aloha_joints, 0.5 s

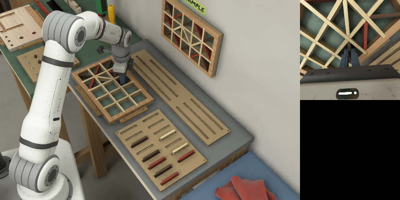R joints -46 35 99 0 47 76, 438 398 16, -1 0 -100, 49 87 -1, 7. Torso joints 480. Camera 195 -602 1049, 23 62 -75, 94 -34 0
[-0.809, 0.603, 1.732, 0.004, 0.815, 1.324, 0.06, 0.480]

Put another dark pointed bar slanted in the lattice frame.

[-0.809, 0.603, 1.732, 0.004, 0.815, 1.325, 0.18, 0.480]
